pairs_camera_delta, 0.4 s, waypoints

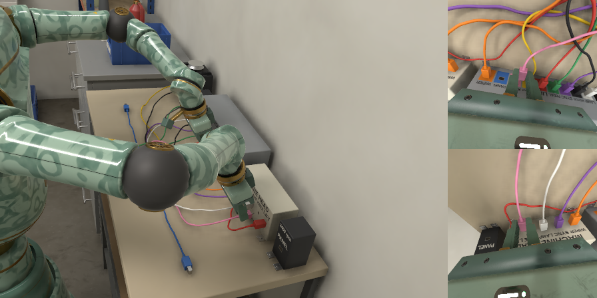R 41 149 963, 21 74 64, -36 -55 76, 16. L -55 -7 1172, 18 75 64, -35 -55 75, 16. Base. Camera 705, 12 -83 -54

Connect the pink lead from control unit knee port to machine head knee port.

R: position x=+11 y=+4 z=+21 rotation rx=+0.0 ry=+0.3 rz=-0.4 grip=-16 | L: position x=+19 y=+14 z=+6 rotation rx=+0.0 ry=+0.3 rz=-0.4 grip=-16 | base forward=+0 left=+0 turn_left=+0.0
